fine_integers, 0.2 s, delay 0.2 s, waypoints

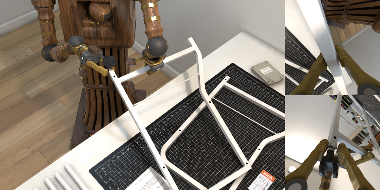R 438 91 1002, 71 71 2, -65 66 -38, 21. L 393 249 976, -40 -11 -91, -76 -52 39, 10. Camera 1299 252 1878, -65 -2 -76, -5 100 1
43823,9051,100160,-8656,12997,3113,2051,39335,24907,97576,24747,-13430,-4353,995

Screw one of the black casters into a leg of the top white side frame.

44256,8235,100760,-14747,10222,-511,2044,39359,24846,97788,24807,-13396,-4214,33
